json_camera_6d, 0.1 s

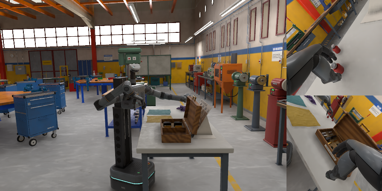R -39 111 1852, 4 99 15, 93 -9 37, 60, tips 17 9 124, 27 85 125, 6 85 125, -13 40 67. L 608 208 2429, 9 99 11, -83 1 56, 45, tips 17 -16 123, 26 -78 125, 6 -78 125, -13 -40 67. Base. Camera 1429, -3 -99 -15
{"right": {"position": [-0.039, 0.111, 1.852], "rotation": [-0.376, -0.121, 0.919, 0.926, -0.094, 0.366], "gripper": 0.060, "thumb": [0.017, 0.009, 0.124], "index": [0.027, 0.085, 0.125], "middle": [0.006, 0.085, 0.125], "ring": [-0.013, 0.040, 0.067]}, "left": {"position": [0.608, 0.208, 2.429], "rotation": [-0.548, 0.140, -0.825, -0.832, 0.012, 0.555], "gripper": 0.045, "thumb": [0.017, -0.016, 0.123], "index": [0.026, -0.078, 0.125], "middle": [0.006, -0.078, 0.125], "ring": [-0.013, -0.040, 0.067]}, "base": [0.000, 0.000, 0.000]}

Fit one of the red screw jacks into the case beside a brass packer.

{"right": {"position": [-0.039, 0.111, 1.852], "rotation": [-0.376, -0.121, 0.919, 0.926, -0.094, 0.366], "gripper": 0.059, "thumb": [0.017, 0.009, 0.124], "index": [0.027, 0.084, 0.125], "middle": [0.006, 0.085, 0.125], "ring": [-0.013, 0.040, 0.067]}, "left": {"position": [0.609, 0.218, 2.430], "rotation": [-0.548, 0.140, -0.825, -0.832, 0.014, 0.555], "gripper": 0.046, "thumb": [0.017, -0.016, 0.123], "index": [0.027, -0.078, 0.125], "middle": [0.006, -0.078, 0.124], "ring": [-0.013, -0.040, 0.067]}, "base": [0.000, 0.000, 0.000]}
